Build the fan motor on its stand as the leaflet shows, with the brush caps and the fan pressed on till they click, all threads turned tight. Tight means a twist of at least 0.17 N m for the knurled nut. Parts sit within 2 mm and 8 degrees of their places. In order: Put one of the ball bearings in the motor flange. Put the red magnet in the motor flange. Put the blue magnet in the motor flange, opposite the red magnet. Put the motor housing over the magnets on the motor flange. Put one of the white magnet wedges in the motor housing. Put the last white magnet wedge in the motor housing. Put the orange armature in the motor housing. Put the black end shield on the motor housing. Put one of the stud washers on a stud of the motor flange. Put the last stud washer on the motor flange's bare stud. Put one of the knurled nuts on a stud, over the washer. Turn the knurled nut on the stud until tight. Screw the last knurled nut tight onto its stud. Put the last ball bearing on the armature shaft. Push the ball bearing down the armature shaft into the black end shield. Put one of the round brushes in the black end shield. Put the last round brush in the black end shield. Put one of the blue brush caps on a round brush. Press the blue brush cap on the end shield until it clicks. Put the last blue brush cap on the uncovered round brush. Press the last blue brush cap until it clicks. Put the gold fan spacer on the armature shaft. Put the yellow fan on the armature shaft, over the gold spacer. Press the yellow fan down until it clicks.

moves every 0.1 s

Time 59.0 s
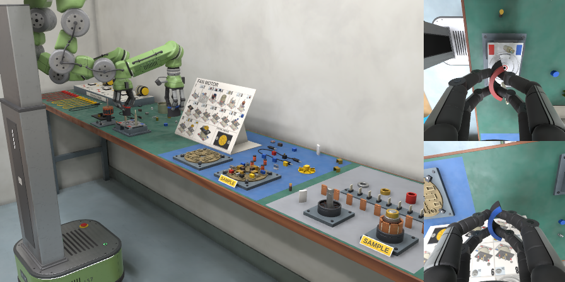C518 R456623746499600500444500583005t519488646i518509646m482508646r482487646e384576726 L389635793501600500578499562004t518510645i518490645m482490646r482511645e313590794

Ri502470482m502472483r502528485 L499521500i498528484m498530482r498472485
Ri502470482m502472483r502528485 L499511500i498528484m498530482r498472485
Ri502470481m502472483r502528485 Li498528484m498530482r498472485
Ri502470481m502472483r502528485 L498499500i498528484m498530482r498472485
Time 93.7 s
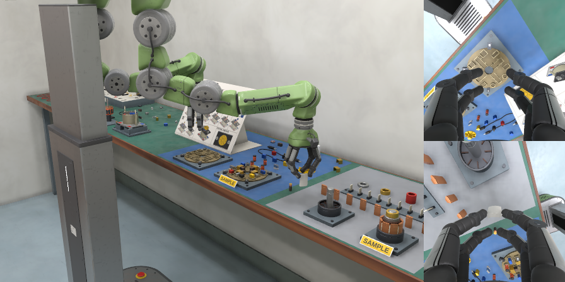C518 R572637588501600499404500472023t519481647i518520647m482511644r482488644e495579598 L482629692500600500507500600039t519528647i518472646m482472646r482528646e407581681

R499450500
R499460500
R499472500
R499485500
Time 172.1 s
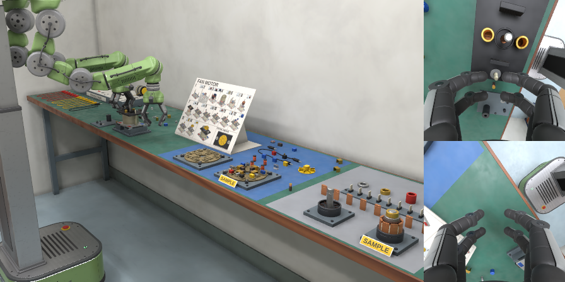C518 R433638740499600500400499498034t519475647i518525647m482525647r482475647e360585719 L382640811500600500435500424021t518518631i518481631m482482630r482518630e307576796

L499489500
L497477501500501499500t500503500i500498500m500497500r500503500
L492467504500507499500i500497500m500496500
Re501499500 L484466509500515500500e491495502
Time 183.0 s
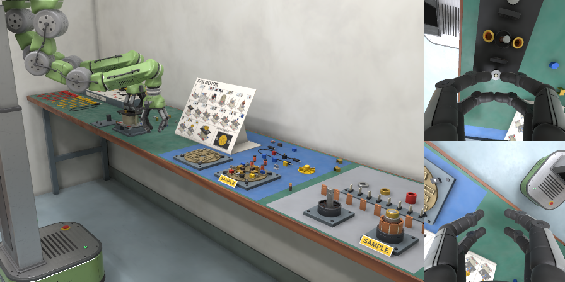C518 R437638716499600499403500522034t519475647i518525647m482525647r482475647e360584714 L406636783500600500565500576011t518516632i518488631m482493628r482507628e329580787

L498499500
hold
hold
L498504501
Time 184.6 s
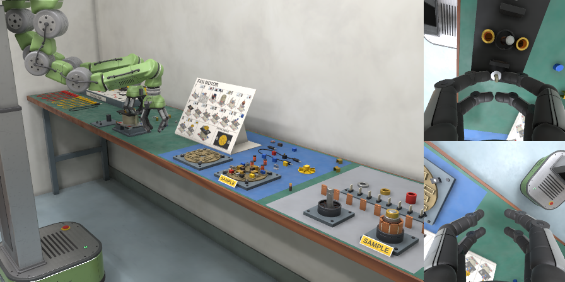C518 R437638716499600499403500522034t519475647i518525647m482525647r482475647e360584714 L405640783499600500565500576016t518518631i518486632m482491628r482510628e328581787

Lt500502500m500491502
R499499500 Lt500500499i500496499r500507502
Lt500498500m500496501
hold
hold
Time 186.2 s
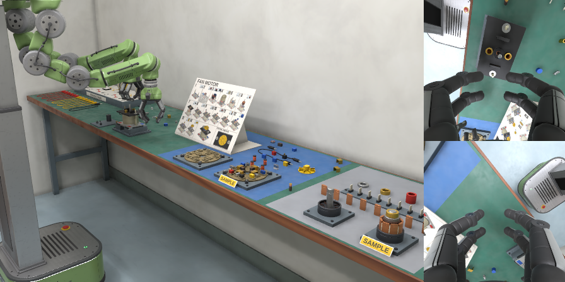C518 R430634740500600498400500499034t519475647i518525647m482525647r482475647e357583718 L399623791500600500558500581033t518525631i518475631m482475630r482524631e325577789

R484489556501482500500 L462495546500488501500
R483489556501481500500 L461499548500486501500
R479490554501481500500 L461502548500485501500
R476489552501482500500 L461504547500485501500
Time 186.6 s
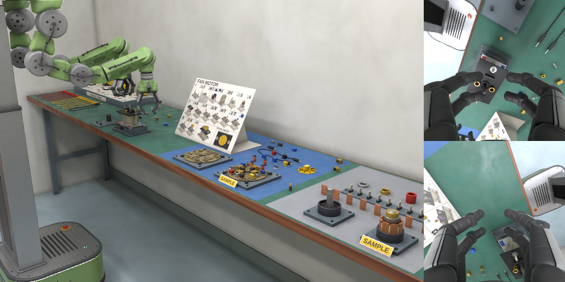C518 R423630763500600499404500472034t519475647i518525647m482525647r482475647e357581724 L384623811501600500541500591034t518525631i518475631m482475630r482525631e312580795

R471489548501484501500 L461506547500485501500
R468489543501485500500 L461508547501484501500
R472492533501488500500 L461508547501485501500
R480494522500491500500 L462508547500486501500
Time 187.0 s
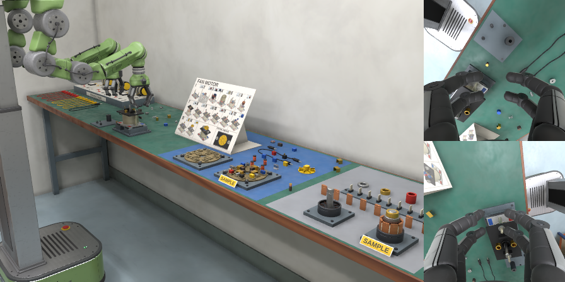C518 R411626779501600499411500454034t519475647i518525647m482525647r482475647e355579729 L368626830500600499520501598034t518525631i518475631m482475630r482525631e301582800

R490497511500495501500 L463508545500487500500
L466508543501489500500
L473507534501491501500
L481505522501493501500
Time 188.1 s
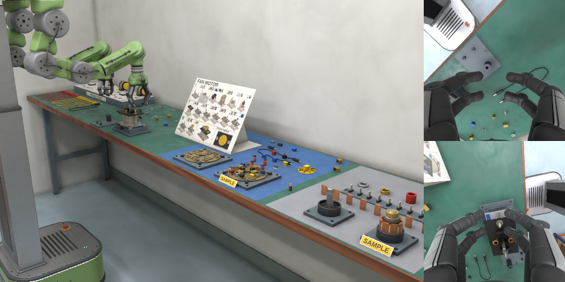C518 R409625781500600499413499451034t519475647i518525647m482525647r482475647e355578730 L353630848500600500503500600034t518525631i518475631m482475630r482525631e293585803

L501499498
hold
hold
hold
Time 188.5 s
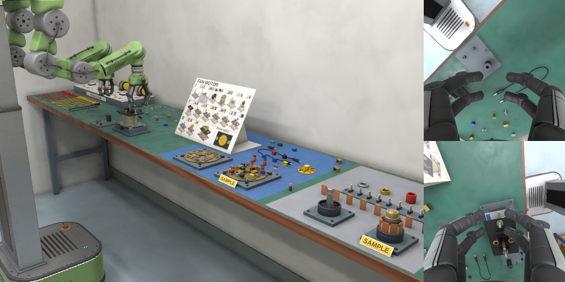C518 R410625781500600499413499451034t519475647i518525647m482525647r482475647e355578730 L354629848500600500503500600034t518525631i518475631m482475630r482525631e294585803

B502500500
B507502500
R500500499 B515504500
B524506500
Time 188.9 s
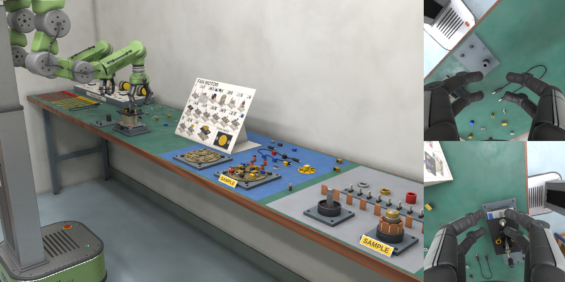C518 R412625784500600499413500451034t519475647i518525647m482525647r482475647e357578732 L356629851500600500503500600034t518525631i518475631m482475630r482525631e296585806

R501501502500500500500 B533507500
B540509499
B545510499
B550511500
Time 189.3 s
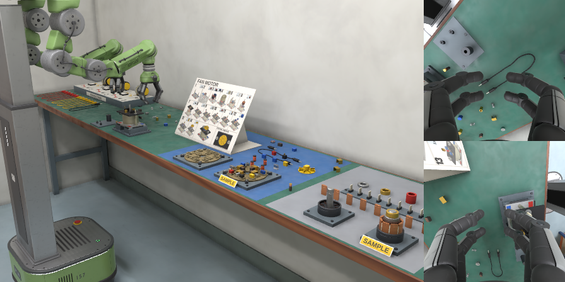C518 R423625798500600499413500451034t519475647i518525647m482525647r482475647e366579745 L367630865500600500504500600034t518525631i518475631m482475630r482525631e306585819

B554512500
R499499500 B556513499
L499500500 B558513499
B558513500
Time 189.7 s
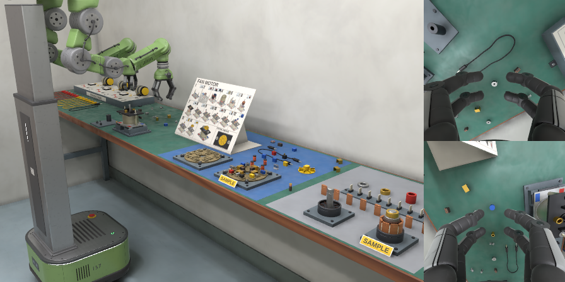C518 R438625818500600499413500451034t519475647i518525647m482525647r482475647e381578764 L382630885500600500504500600034t518525631i518475631m482475630r482525631e320585838

B557513500
B555513499
B552512499
B547510500
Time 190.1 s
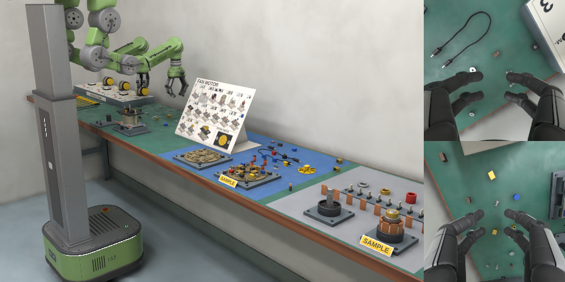C518 R453625836500600499413500451034t519475647i518525647m482525647r482475647e396578782 L397630903500600500504500600034t518525631i518475631m482475630r482525631e335585856

B541509500
B534508500
B527506499
B519504500
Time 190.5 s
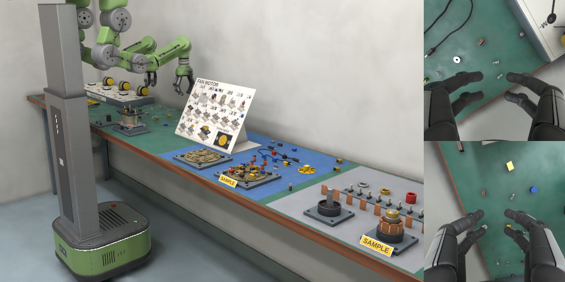C518 R461625847500600499413499452034t519475647i518525647m482525647r482475647e405578794 L406630914499600500504500600034t518525631i518475631m482475630r482525631e344585868

B511503500
hold
hold
hold
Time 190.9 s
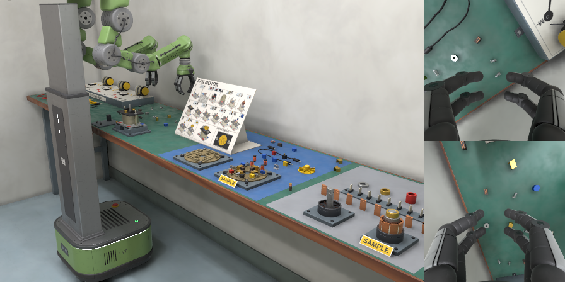C518 R462625848500600499413500451034t519475647i518525647m482525647r482475647e407578797 L406630915500600500504500600034t518525631i518475631m482475630r482525631e346585871

hold
hold
hold
hold
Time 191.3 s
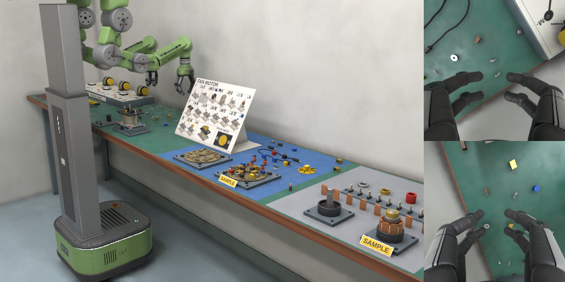C518 R462625848500600499413500451034t519475647i518525647m482525647r482475647e407578797 L407630915500600500504500600034t518525631i518475631m482475630r482525631e346585871

hold
hold
hold
R494507510500498500500
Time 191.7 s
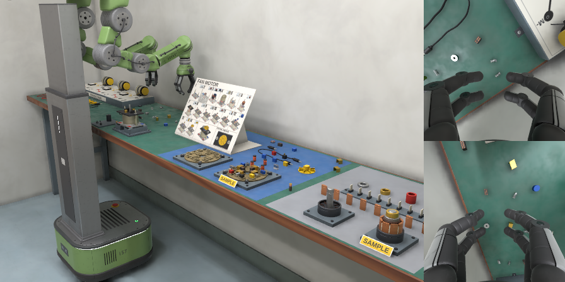C518 R462625848500600499413500451034t519475647i518525647m482525647r482475647e407578797 L406629915500600500504500600034t518525631i518475631m482475630r482525631e346585871

R489516523500496500500
R483524536500494500500
R479529544500493500500
R479532548501492500500
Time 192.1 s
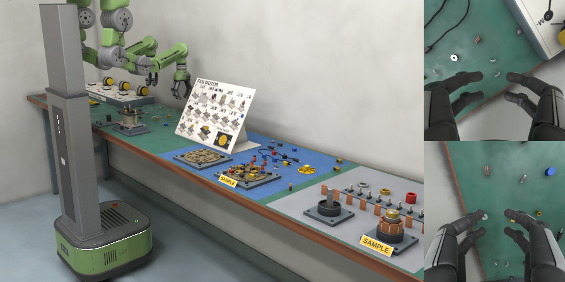C518 R455636864500600498417499444034t519475647i518525647m482525647r482475647e408582803 L407630915500600500504500600034t518525631i518475631m482475630r482525631e346585871

R484531546501492500500
R496525534501494499500
R506517519502495499500
R507509507502497500500
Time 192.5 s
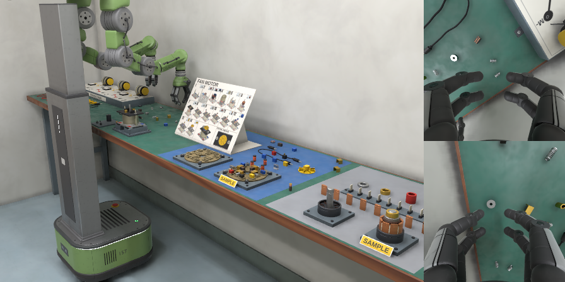C518 R454646877500600499423499437034t519475647i518525647m482525647r482475647e411585813 L406630916500600500504500600034t518525631i518475631m482475630r482525631e346585871

hold
R501499499
hold
R500500499500499500500
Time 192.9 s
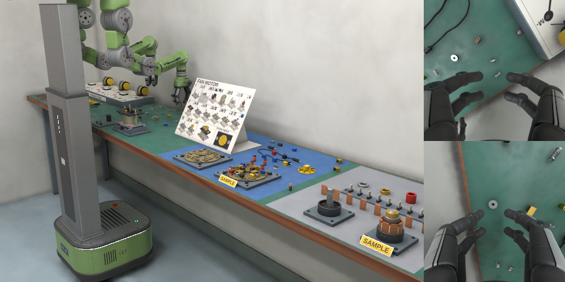C518 R454646877500600499423500436034t519475647i518525647m482525647r482475647e411585813 L406630915500600500504500600034t518525631i518475631m482475630r482525631e346585871

R499505499500495500500
R499510498500489500500
R499513497500484500500
R499515497500481500500
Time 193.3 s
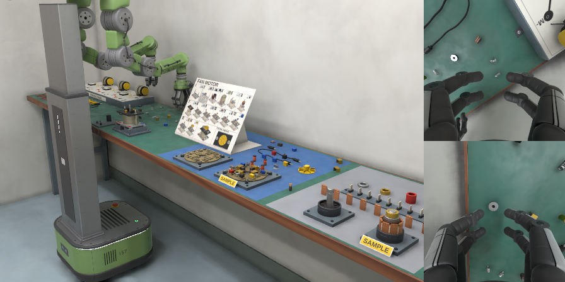C518 R454651876500600499435499424034t519475647i518525647m482525647r482475647e411586813 L406630915500600500504500600034t518525631i518475631m482475630r482525631e346585871

R498513497501482499500
R498511498501486499500
R499513499500492500500
R500518500
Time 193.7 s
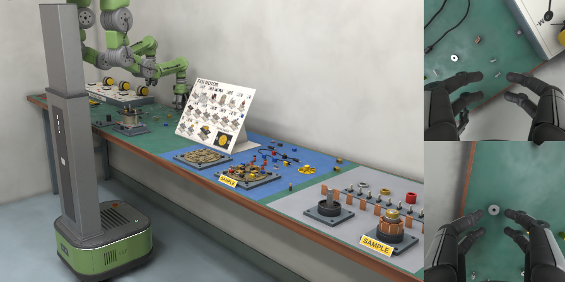C518 R454657876500600499449499414034t519475647i518525647m482525647r482475647e411587812 L406630915500600500504500600034t518525631i518475631m482475630r482525631e346585871

R500518499
R500513499
R499506499
hold
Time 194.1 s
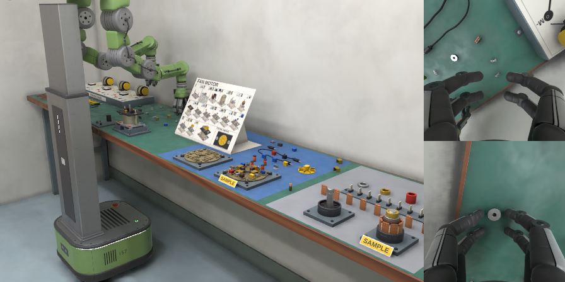C518 R454662876500600499449499414034t519475647i518525647m482525647r482476647e411589813 L407630915500600500504500600034t518525631i518475631m482475630r482525631e346585871

Rr500499500
hold
Ri500500499
R500499499
Rt500503500i500496500m500497500r500502500
Rt500509500i500491500m500492500r500508500
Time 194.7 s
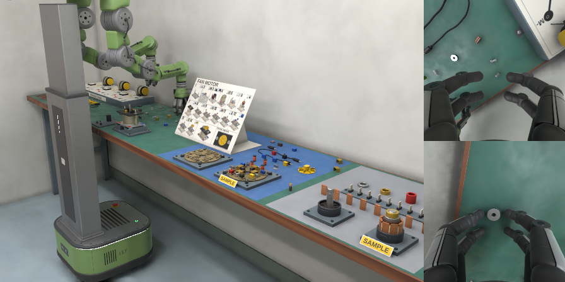C518 R454662876500600499449499414032t519476647i518524646m482525647r482475646e411589813 L406630915500600500504500600034t518525631i518475631m482475630r482525631e346585871

Rt500506500i500490500m500489500r500511500
Rt500506500i500495500m500495500r500505500
Rt500501500i500501500m500495500r500505500
Rt500506498i500494498m500495498r500504498
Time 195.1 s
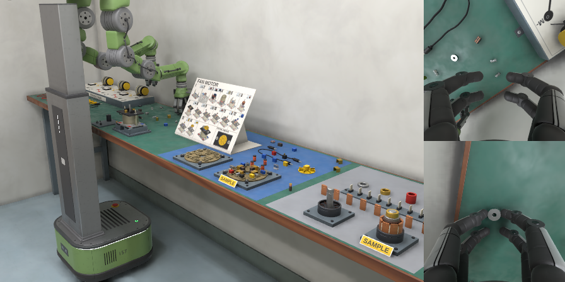C518 R454662876500600499449499414020t519482647i518518647m482517647r482483647e411589813 L406630915500600500504500600034t518525631i518475631m482475630r482525631e346585871

Rt500509496i500487495m500489496r500510496
Rt500512495i500482493m500486494r500514494
Rm500490495r500511495
Rt500512496i500482493m500493497r500507497
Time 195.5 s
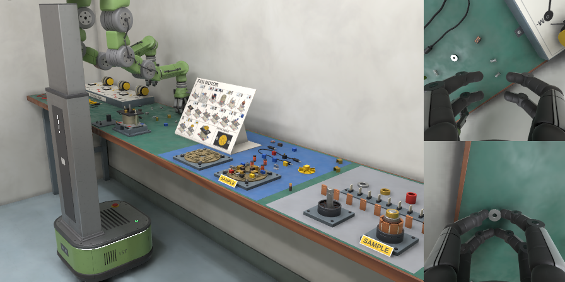C518 R454662876500600499449499414017t519484646i518517646m482506643r482494643e411589813 L406630915500600500504500600034t518525631i518475631m482475630r482525631e346585871

hold
hold
Lt500502502i500498502m500498502r500502502
Lt500512510i500488510m500488510r500512510
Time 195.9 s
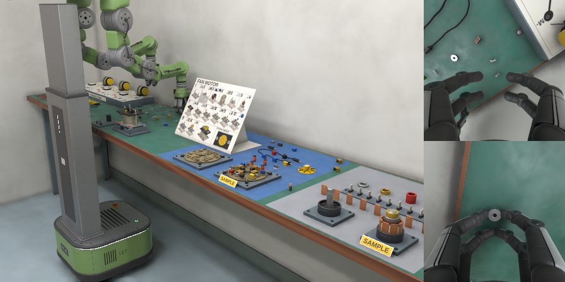C518 R454662876500600499449499414017t519484647i518517646m482506643r482494643e411589813 L406630915500600500504500600034t518525631i518475631m482475630r482525631e346585871

Lt500529516i500470516m500470516r500530516
Lt500540513i500463513m500463514r500537514
Lt500532505i500469506m500469506r500531506
Lt500520499i500479500m500479500r500521500
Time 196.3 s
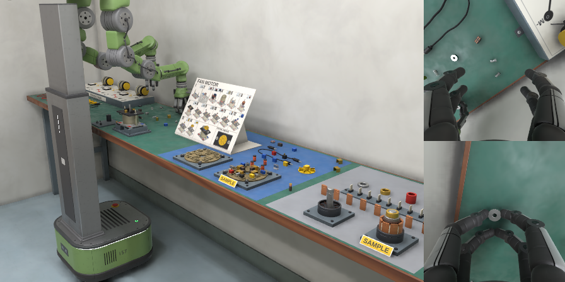C518 R454662876500600499449499414017t519484647i518517646m482506643r482494643e411589813 L406630915500600500504500600113t518566648i518436648m482436648r482563648e346585871

Lm500490499
Li500496499
hold
R499492500
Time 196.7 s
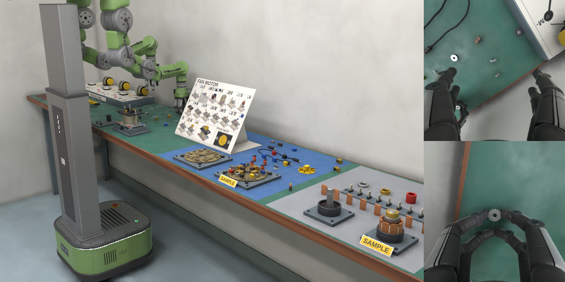C518 R454661876500600499449499414017t519484647i518517646m482506643r482494643e411589813 L406630915500600500504500600126t518574646i518426647m482426647r482574647e346585871

R499479500
R499466492500501500500 L499502492500503500500t500492501i500505500m500506500r500494500
R498460479500504500500 L498508479500507500500t500487500i500511500m500511500r500489500
R501464463500508500500 L498514462500513500500t500488500i500511500m500511500r500489500
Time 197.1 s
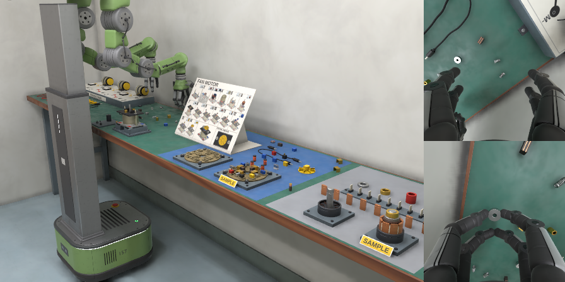C518 R454650873500600500447500415017t519484647i518517646m482506643r482494643e409587809 L406631912500600500509500600118t518567647i518432647m482433647r482568647e345586869

R506474450500511500500 L497519448500518500500t500492499i500511499m500510499r500489499
R516482445499513500500e493496472 L497523442500520500500t500494500i500511500m500510500r500489500
R526486448499513500500e500494480 L497525441500521500500t500495500i500511500m500511500r500489500
R529488458499512501500e505493488 L498523450500519500500t500495500i500512500m500512500r500488500
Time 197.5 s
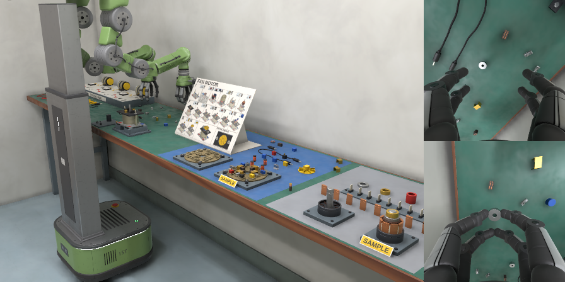C518 R460640852501600500433501425017t519484647i518517646m482506643r482494643e406585797 L406640889499600501536499593094t518557647i518446647m482446647r482554647e336591860

R524492469499510501500e506495493 L498520465499516500500t500494500i500511500m500511500r500489500
R516494481499506500500 L499513481499511500500t500493500i500512500m500511500r500489500
R506497491 L498506492t500492500i500512500m500512500r500488500
L499501498499501499500t500491500i500512500m500512500r500488500
